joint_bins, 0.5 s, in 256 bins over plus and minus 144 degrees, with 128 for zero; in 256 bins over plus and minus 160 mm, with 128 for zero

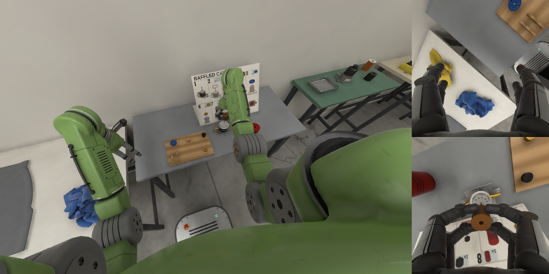R joints 10 8 63 37 127 139 42, 570 -287 114, 0 0 -100, 28 96 0, 7, tips 19 -8 131, 18 14 131, -18 9 132, -18 -7 132. L joints 5 -28 84 74 117 152 149, 483 235 196, 26 3 -97, -76 -61 -22, 126, tips 18 74 147, 18 -74 147, -18 -74 147, -18 74 147. Torso joints 753. Base. Head -17 57. Camera 100 -21 736, 51 -16 -84, -30 -95 0

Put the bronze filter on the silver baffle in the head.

128 128 128 128 128 128 128 0 128 128 128 128 128 128 128 128 128 128 128 128 128 128 128 128 128 128 128 255 128 128 128 128 128 128 128 128 128 128 128 128 128 128 128 128 128 128
